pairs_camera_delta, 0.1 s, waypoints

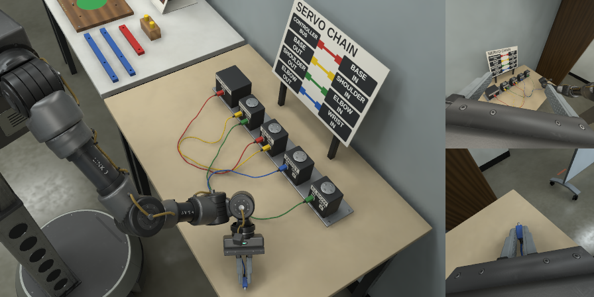R 62 365 1199, 4 100 3, -100 4 -3, 13. L -399 -533 1118, 91 41 5, -32 78 -55, 110. Camera 1199, 0 -62 -78

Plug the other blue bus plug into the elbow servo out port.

R: position x=+39 y=-52 z=-7 rotation rx=+0.0 ry=-15.5 rz=-19.5 grip=-13 | L: position x=+0 y=-1 z=+0
